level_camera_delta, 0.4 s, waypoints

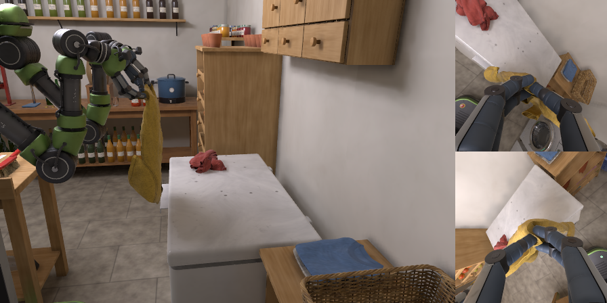R -267 158 1027, 58 79 19, -38 46 -80, 0, tips 0 0 144, 12 11 148, -12 13 142. L -301 158 1240, 61 79 -1, 60 -47 -65, 0, tips 0 6 145, 12 -4 147, -12 -5 147. Base. Camera 1484, 0 32 95, 100 -1 0

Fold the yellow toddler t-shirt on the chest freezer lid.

R499505500500500500500t500526482i500470485m500496498 L499505500500500500500t500472482i500524487m500522488 B500500500
